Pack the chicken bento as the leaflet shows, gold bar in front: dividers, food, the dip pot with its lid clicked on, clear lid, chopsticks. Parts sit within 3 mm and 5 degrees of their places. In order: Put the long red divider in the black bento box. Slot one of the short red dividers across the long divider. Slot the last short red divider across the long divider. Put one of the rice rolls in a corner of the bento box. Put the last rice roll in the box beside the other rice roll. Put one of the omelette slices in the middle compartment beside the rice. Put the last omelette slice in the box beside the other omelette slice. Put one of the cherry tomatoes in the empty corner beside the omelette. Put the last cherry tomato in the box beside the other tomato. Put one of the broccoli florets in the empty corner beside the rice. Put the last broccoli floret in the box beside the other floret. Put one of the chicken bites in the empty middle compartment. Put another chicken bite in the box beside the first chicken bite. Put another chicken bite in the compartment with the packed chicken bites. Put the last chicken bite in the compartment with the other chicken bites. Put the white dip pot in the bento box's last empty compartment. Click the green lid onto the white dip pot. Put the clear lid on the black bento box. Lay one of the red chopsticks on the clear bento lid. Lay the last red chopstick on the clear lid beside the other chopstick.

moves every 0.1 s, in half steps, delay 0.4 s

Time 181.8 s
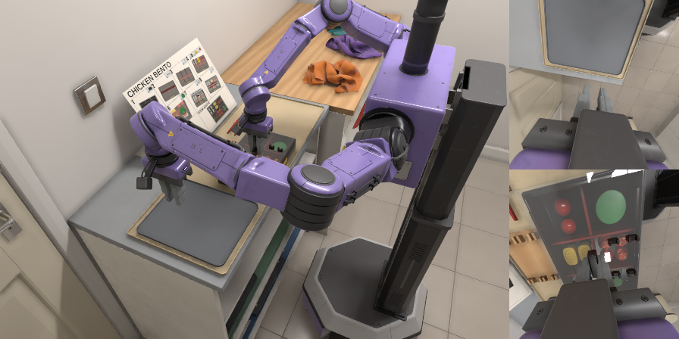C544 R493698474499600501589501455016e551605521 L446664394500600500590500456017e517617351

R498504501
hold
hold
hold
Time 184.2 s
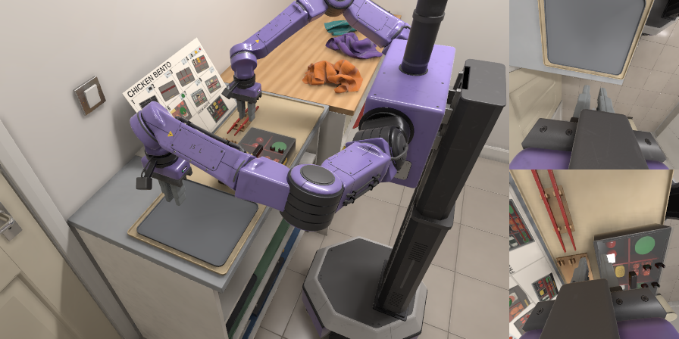C544 R484688509500600499590500456026e557602539 L445664394500600500590500456017e517617351

R495512521
hold
hold
hold
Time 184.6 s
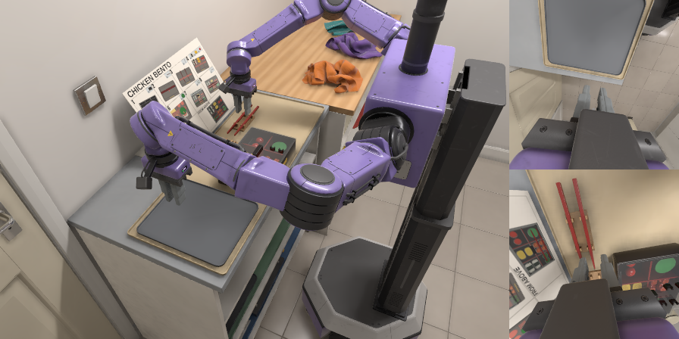C544 R481694525500600499590500456026e556607544 L445664394500600500590500456017e517617351

R512516528500500500492
R520530550
R520548550500500498500
R513554530
R505560512
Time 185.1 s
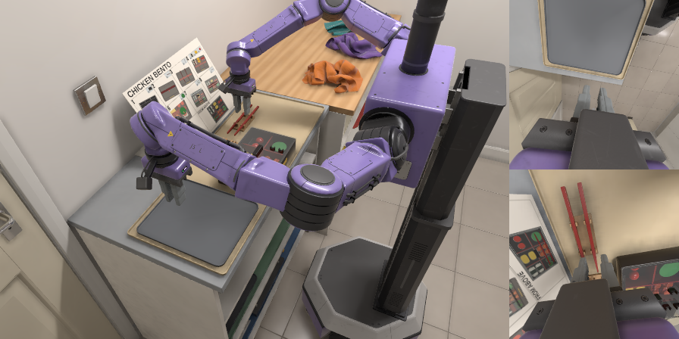C544 R480695527500600500590500456026e556609545 L445664394500600500590500456017e517617351

R501558502
R500548500
R500534500
R502520500
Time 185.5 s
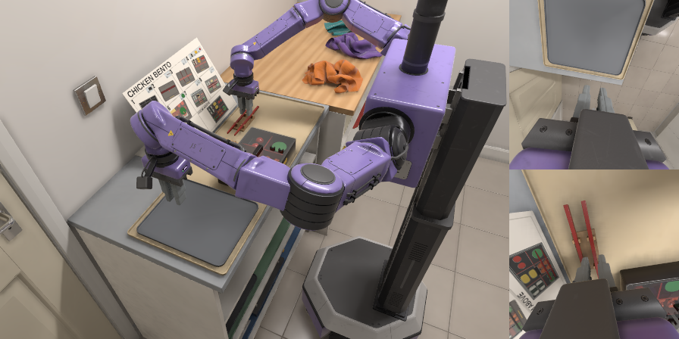C544 R483702534500600500590499456018e557611549 L446664394500600500590500456017e517617351

hold
hold
hold
hold
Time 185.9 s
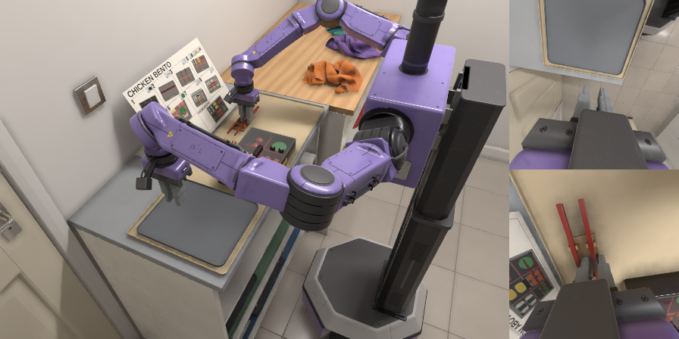C544 R483710534501600500590499456018e555616549 L445664394500600500590500456017e517617351

hold
R500500500500500500482
hold
hold
R500500500
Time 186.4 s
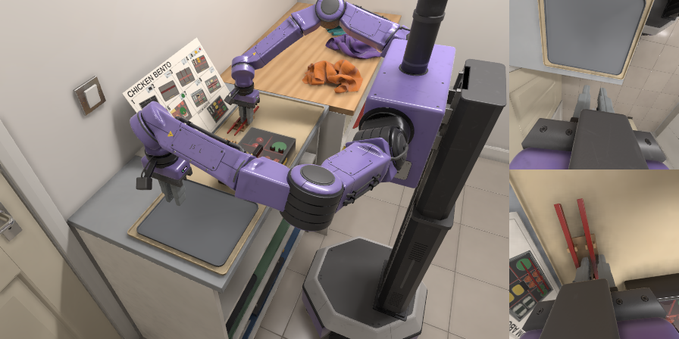C544 R483711533501600500590500456018e555616549 L445664394500600500590500456017e517617351

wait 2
R500486500
R500462500
R500434500500504502500
R500416500500510502500
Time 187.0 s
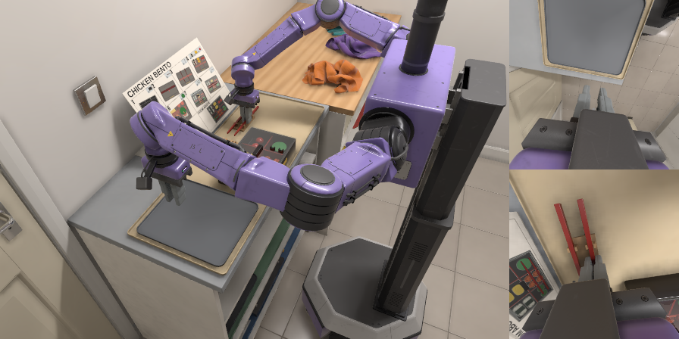C544 R483711533501600500590499456007e555616549 L445664394500600500590500456017e517617351

R500416498501520502500e520450493
R501432496501532502500e516456487
R502448492503542503500
R503460486503548503500
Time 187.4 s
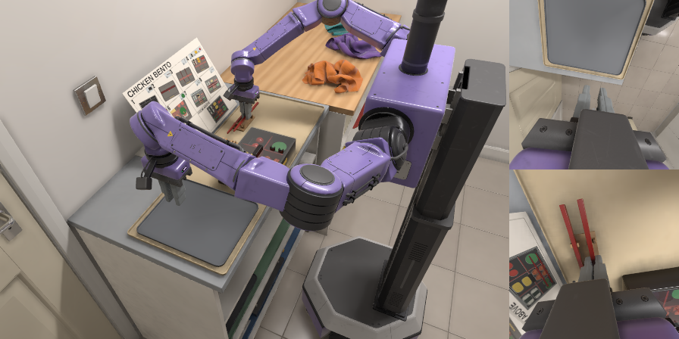C544 R483704534500600500589500455007e556614550 L445664394500600500590500456017e517617351

R506466483503548503500
R508470477503548503500
R508474475503550503500
R509478471505550503500
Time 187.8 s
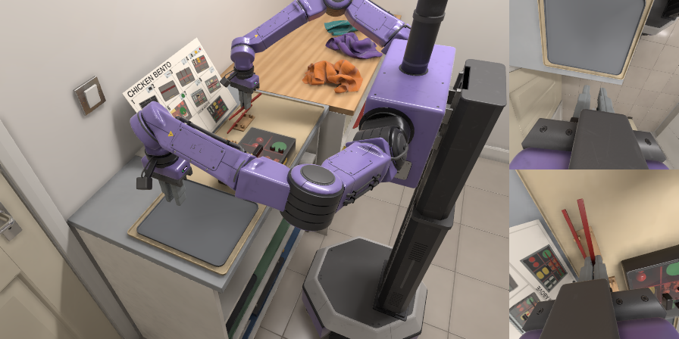C544 R483693533498600501580502440007e559606549 L445664394500600500590500456017e517617351

R508482469505550503500
R509486465505548503500
R511488466505548503500
R511490464504550501500e499478463
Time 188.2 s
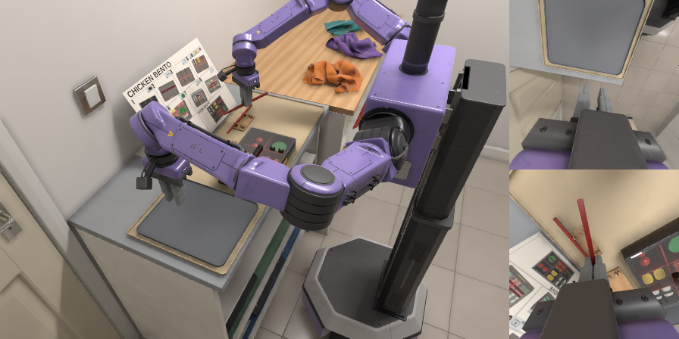C544 R484689529497600504560505420007e561602546 L445664394500600500590500456017e517617351

R513494464504550501500
R511496464504550501500
R511498464506550501500
R511498464506550500500
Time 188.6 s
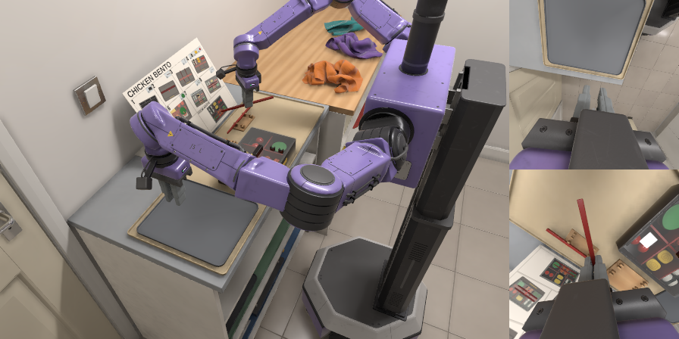C544 R485686524497600508536509407007e561598541 L445664394500600500590500456017e517617351

R513498464506548500500
R513500464506548500500
R513500464506548500500
R513500464504550499500
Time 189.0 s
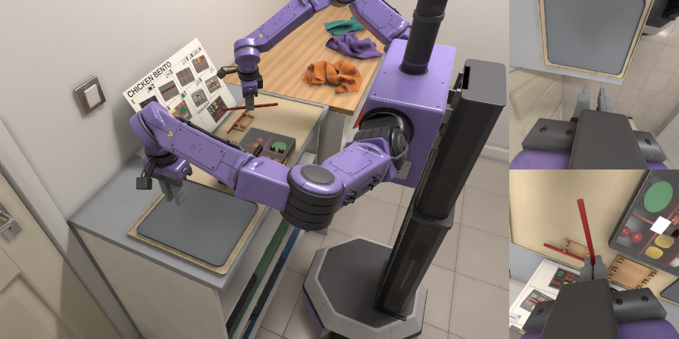C544 R487685518499599511508511401007e560595535 L445664394500600500590500456017e517617351

R514500462504550499500
R514500462504550499500e494498457
R514500462505550497500e494500457
R514500462505550497500e491508471
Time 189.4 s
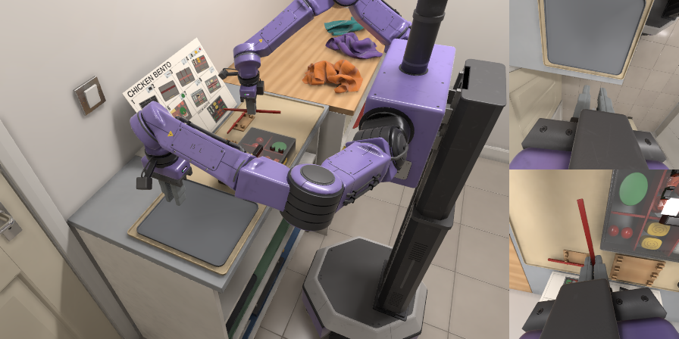C544 R489685512503599515481515403007e559594529 L445664394500600500590500456017e517617351

R514500462505548497500e490512483
R514502462505548497500e488514489
R514502462505550495500e487518495
R514500462503550495500e487516493
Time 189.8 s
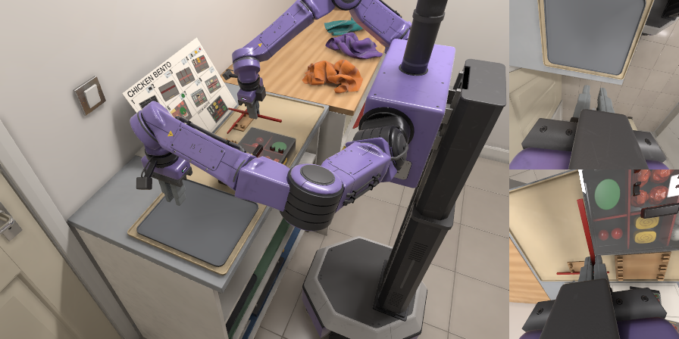C544 R491685506508598515455517413007e558594523 L445664394500600500590500456017e517617351

R514500460503550495500e487518495
R514500460503550495500e488518499
R514502460503550495500e491516496
R514500460503548497500e491514496
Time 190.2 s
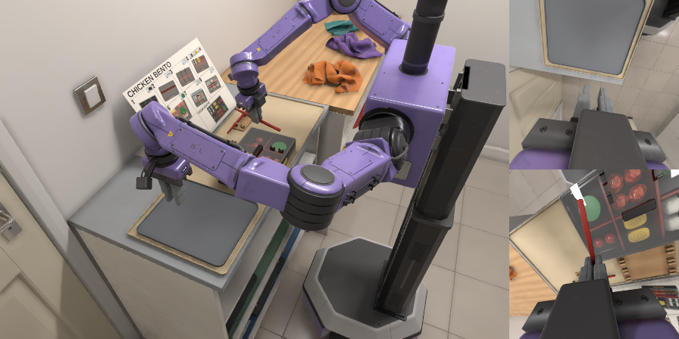C544 R494686500514598515433521429007e556596520 L445664394500600500590500456017e517617351

R514502460501548496500e489518501
R514500460501548494500e489518501
R512502462501550494500
R512502460501550494500
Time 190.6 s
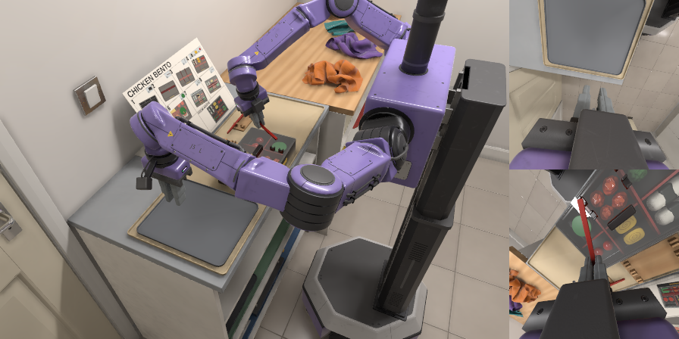C544 R496686493521597512416524451007e554599520 L445664394500600500590500456017e517617351

R512502460501550494500e490518506
R515502458500550494500e491518510
R515504458500550494500
R512504460500550494500
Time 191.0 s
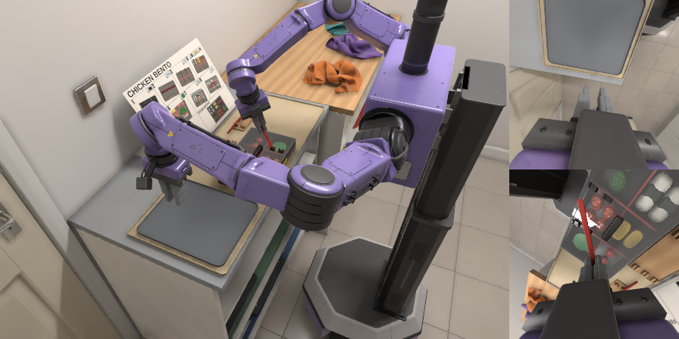C544 R498686487526596507407527476007e553601519 L445664394500600500590500456017e517617351

R513506458499550496500
R511506457499550496500
R513508458497548495500
R510508459498548493500e496512516
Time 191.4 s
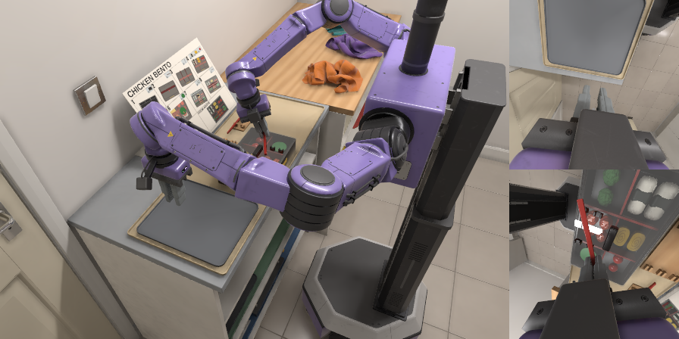C544 R500686480530595499405530503007e551604520 L445664394500600500590500456017e517617351

R508508467497540495500e493514519
R505504481499526498500e496510516
Re498506510
hold
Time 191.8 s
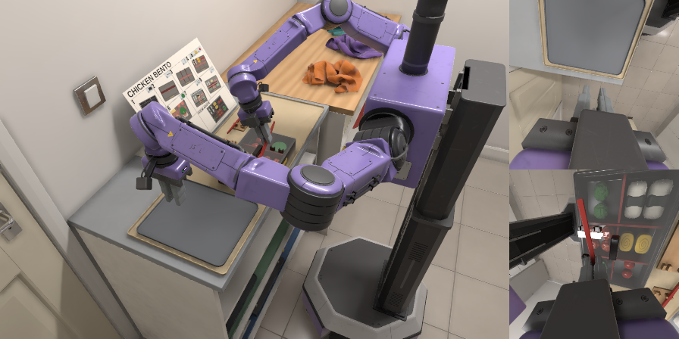C544 R502688473531594490410533529007e551605520 L445664394500600500590500456017e517617351

hold
hold
R502520500
R502538500500502500500
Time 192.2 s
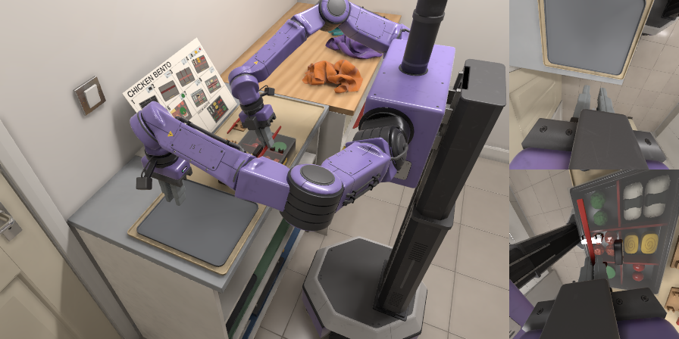C544 R502688470531594485416534541007e550607522 L445664394500600500590500456017e517617351

R502546500
R500538500
R500528500
R500518502
R497510503
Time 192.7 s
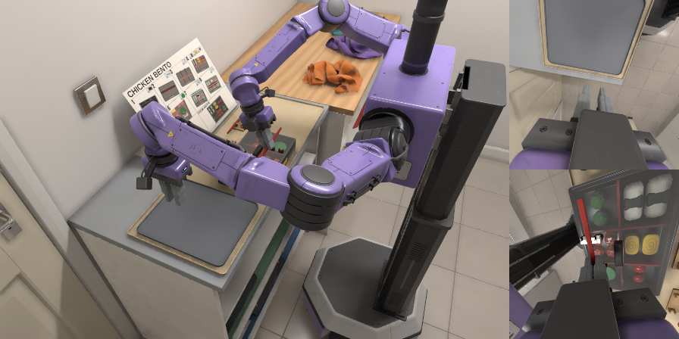C544 R503691470531594485416535541007e550608523 L445664394500600500590500456017e517617351

R493506504501500502500
R493504504505500512500
R493504502511500523500
R496502501514500528500
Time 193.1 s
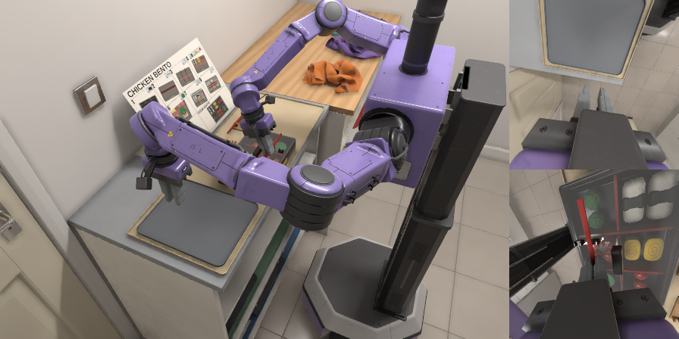C544 R503696470531594485416534542007e548611523 L445664394500600500590500456017e517617351

R498502501516500529500
R498502501514500526500
R498502501512500526500
R500504502511500523500
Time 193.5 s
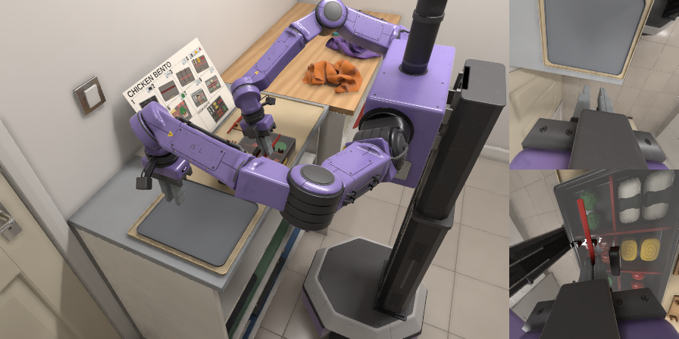C544 R502697470526596487414529543007e549609522 L445664394500600500590500456017e517617351

R500504500511500521500
R502504499509500515500
R504504499
R504502499
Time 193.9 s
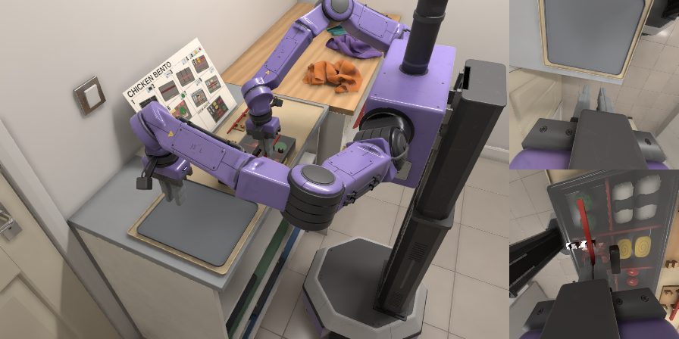C544 R501698470511599495411512544007e552603521 L446664394500600500590500456017e517617351

hold
hold
hold
R502502500500500500515
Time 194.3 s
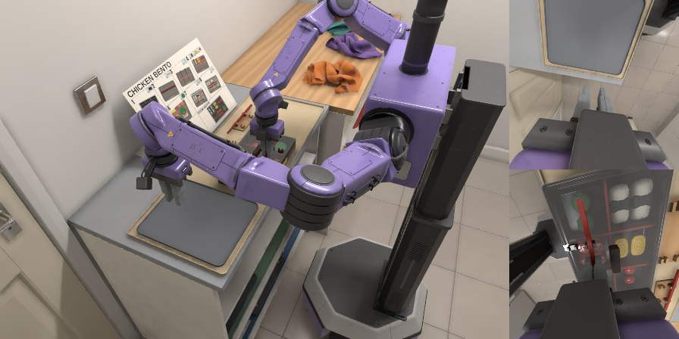C544 R501698470501600500411500545007e554599519 L445664394500600500590500456017e517617351

hold
hold
R500500500
R500488500
R500464500
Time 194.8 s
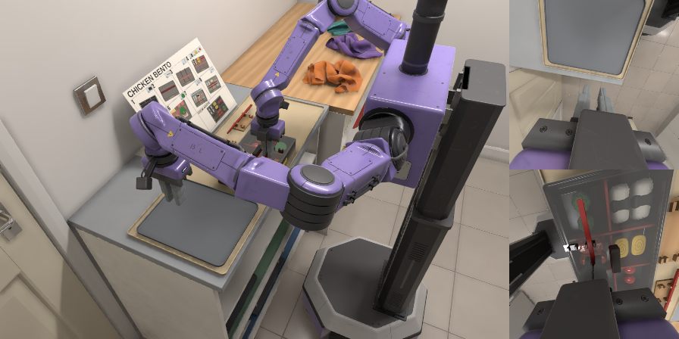C544 R502698470500600500411500545018e554599519 L445664394500600500590500456017e517617351

R497440514e520470511
R488426538e527464525
R480436571e527470542
R471458600
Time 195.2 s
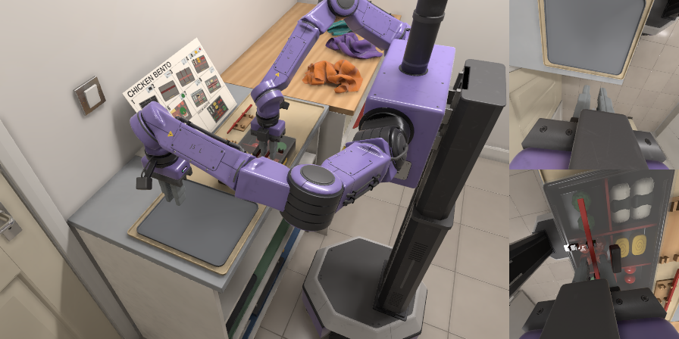C544 R502698470500600500411500545022e554599519 L445664394500600500590500456017e517617351

R466482619
R462498629
R461506632
R461508632
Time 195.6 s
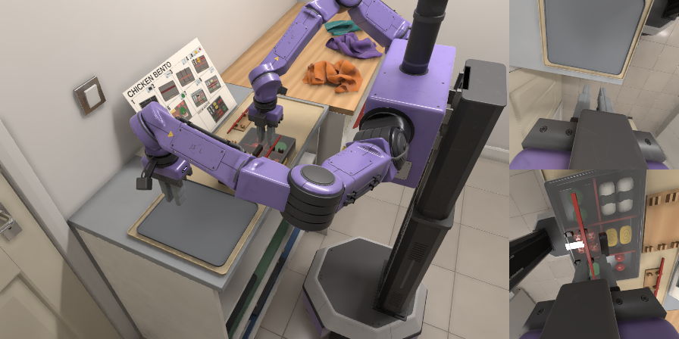C544 R500687477500600500411500545022e558594522 L446664394500600500590500456017e517617351

R461508632
R461508632
R463510633
R463512633
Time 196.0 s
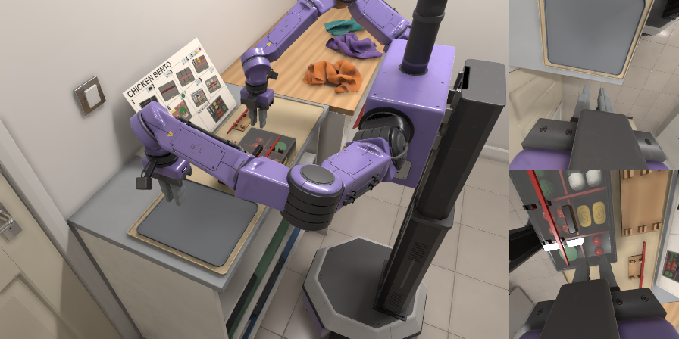C544 R494686497500600500411500545022e560595533 L445664394500600500590500456017e517617351

R464518627
R464526621
R469532608
R475536584
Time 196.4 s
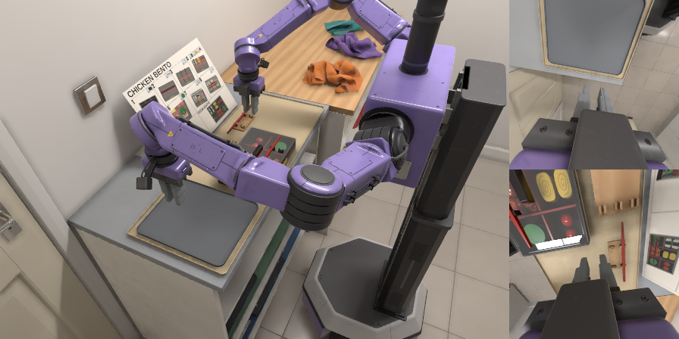C544 R487688519500600500410501545022e560599542 L445664394500600500590500456017e517617351

R483530558
hold
R497508512
hold
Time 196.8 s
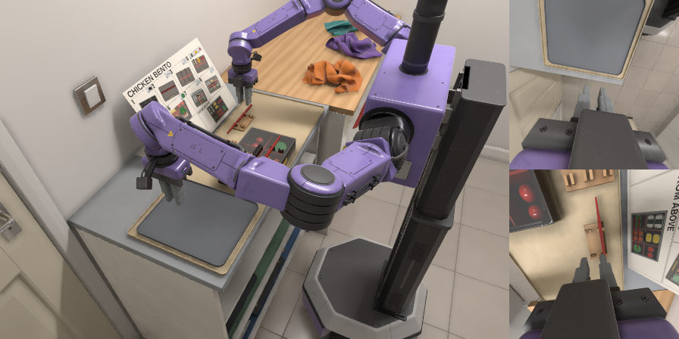C544 R482692538501600500410501545022e559606548 L445664394500600500590500456017e517617351

hold
hold
R485514476
R474530456
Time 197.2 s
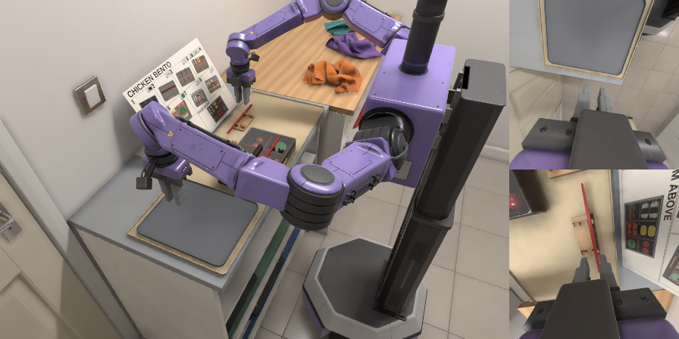C544 R480695543500600500411500545022e558610549 L445664394500600500590500456017e517617351

R474548454
R483556471e475534477
R492560490e484532490
R499558498e487530495
R502548500e494524500
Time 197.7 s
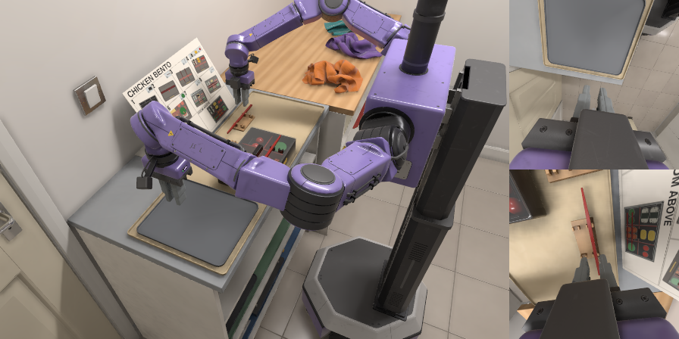C544 R478697540500600500410500545022e556611548 L446664394500600500590500456017e517617351

R502536500e496518501
R500520500e498510500
hold
hold
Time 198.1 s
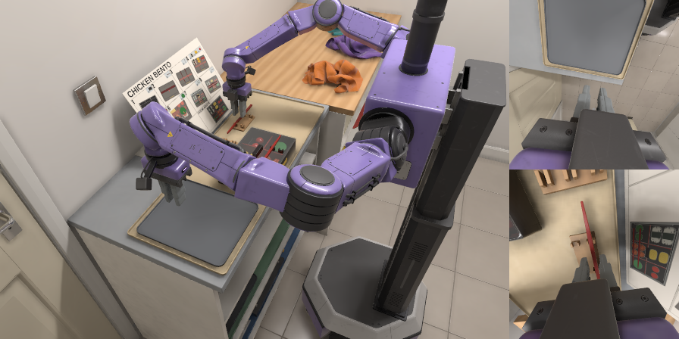C544 R476706537501600500411500545022e552617545 L445664394500600500590500456017e517617351

hold
hold
R500500500500498500478
hold
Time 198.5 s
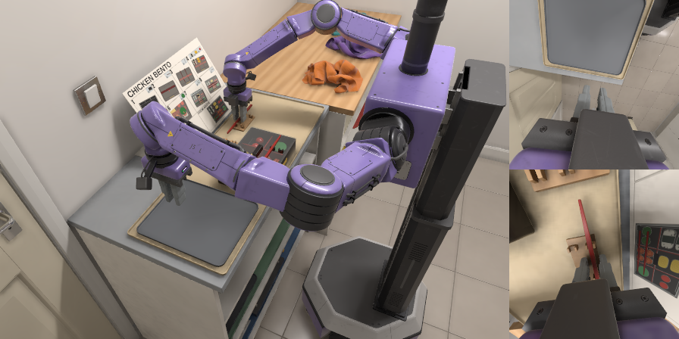C544 R476711537500600500411500545022e552620545 L445664394500600500590500456017e517617351

hold
hold
hold
hold
R502486500
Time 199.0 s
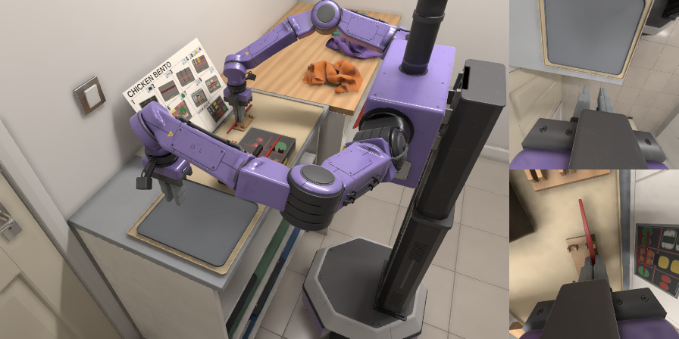C544 R476711537500600500410500544007e552620545 L445664394500600500590500456017e517617351

R500462500
R500434500500498500500
R500414500500490502500
R502414499500480502500
R503426495501466502500
R505444489501458504500
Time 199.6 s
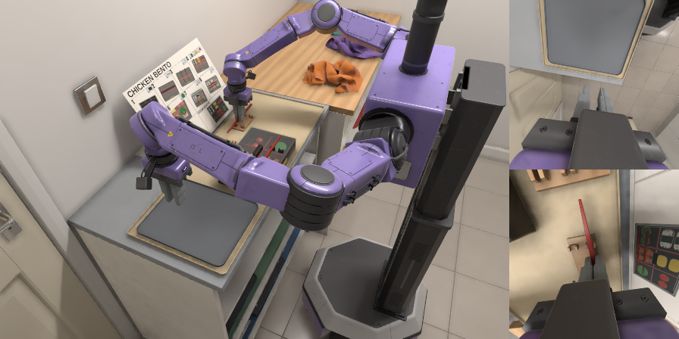C544 R476709537500600500410500544007e552618545 L445664394500600500590500456017e517617351

R506456483501452504500
R508464477501452504500
R511468472501450504500
R515474467500450506500
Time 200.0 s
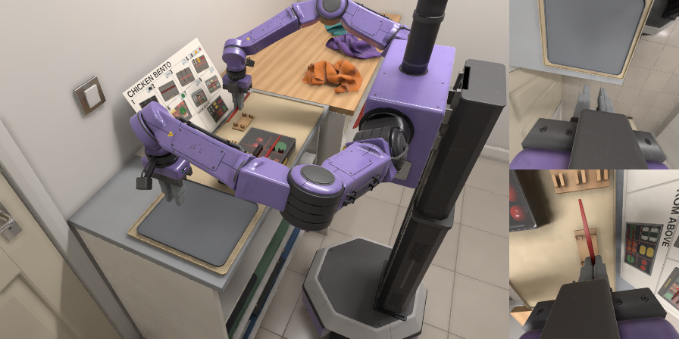C544 R476696536499600500406499535007e555611546 L445664394500600500590500456017e517617351

R516478463499450506500
R516484461499450506500
R516486461499452506500e514480503
R518492459499452506500
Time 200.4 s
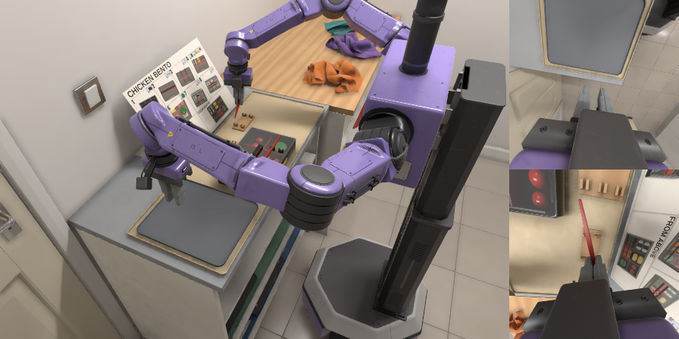C544 R478689533496600500400496509007e558607547 L445664394500600500590500456017e517617351

R519494457499450506500
R519496457497450503500
R519496457497450503500
R519498457497452503500
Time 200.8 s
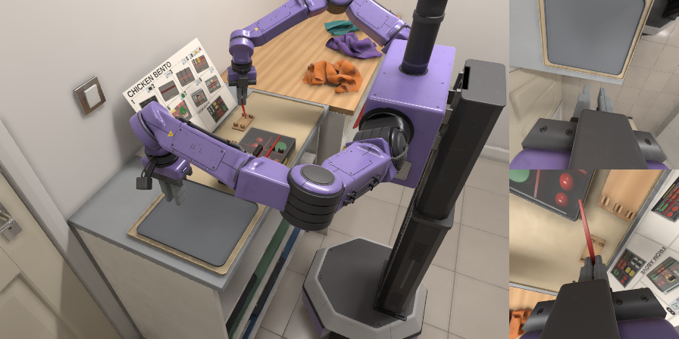C544 R480686527493600499402493481007e561604548 L445664394500600500590500456017e517617351

R519500457497450505500
R519500457497450505500
R519500457495450505500
R519500455495450503500
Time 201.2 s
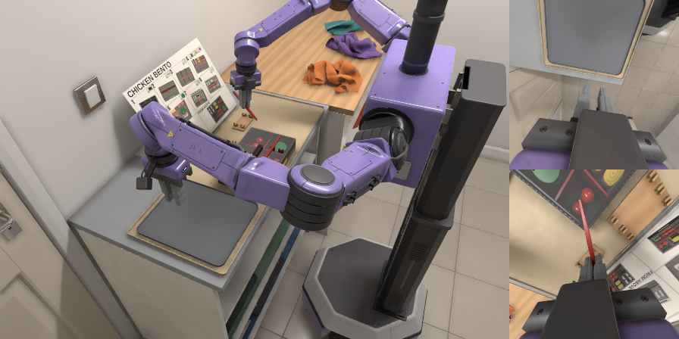C544 R483685520491599495411490455007e562602549 L445664394500600500590500456017e517617351

R519500455495450503500
R519500455495450503500
R519500457495452503500
R521500458495452503500
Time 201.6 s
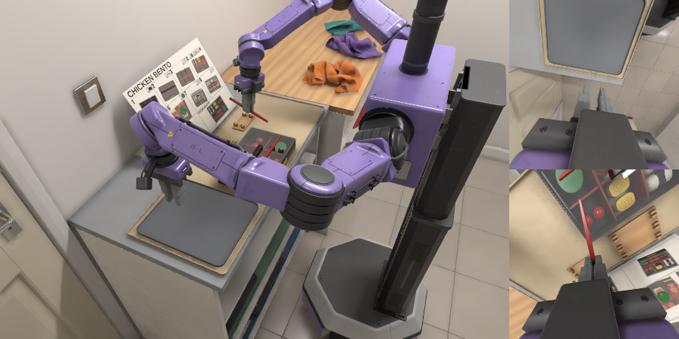C544 R486685513490599491428487432007e563602550 L445664394500600500590500456017e517617351

R521502458495452503500
R521500456493450502500
R521502456493450502500
R521500456494450500500
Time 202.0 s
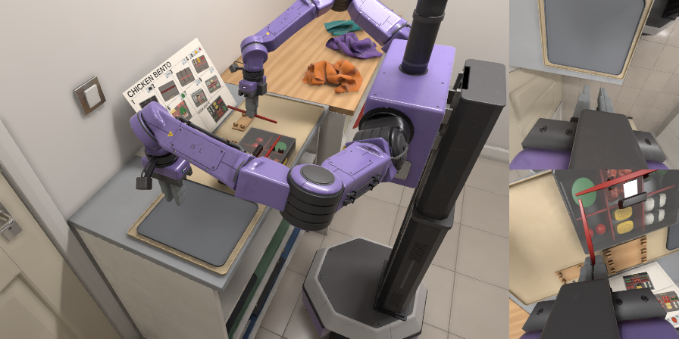C544 R489685506492599486450484415007e563603551 L445664394500600500590500456017e517617351

R521500458494450500500
R521500458494450500500
R523500458494450500500e487506486
R523500458494450500500
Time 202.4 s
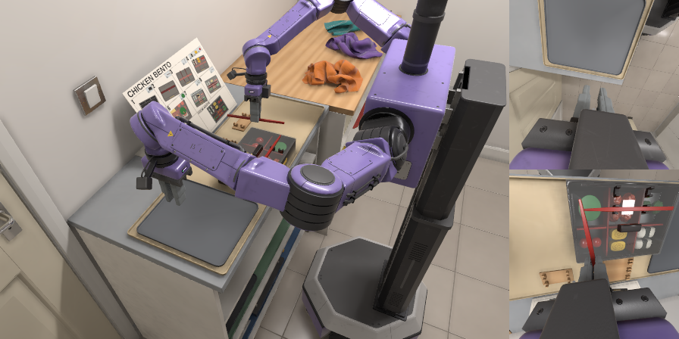C544 R492686499495598481475480405007e562605552 L445664394500600500590500456017e517617351

R523500458494450499500
R523500458494452499500
R523500458494452499500
R523500458494450499500
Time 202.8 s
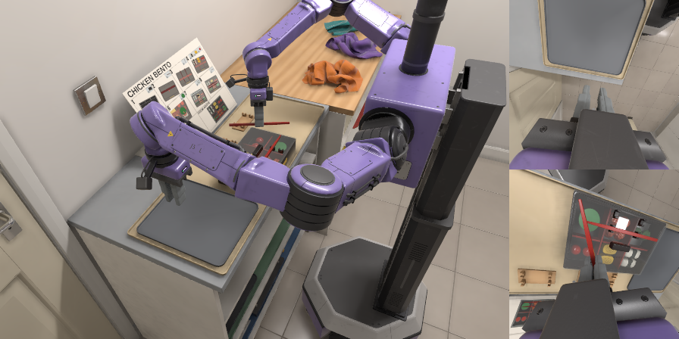C544 R496686492501597477502477403007e561607551 L445664394500600500590500456017e517617351

R523502458494450499500
R523502458495450497500
R523502458495450497500
R522504460497450497500
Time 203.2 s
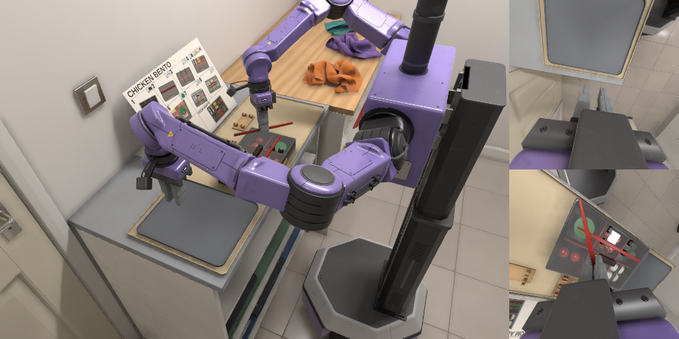C544 R499686485508597475529474408007e558608548 L445664394500600500590500456017e517617351

R522504460497452497500
R524506461497452497500
R524506463495452495500
R522508462495450495500
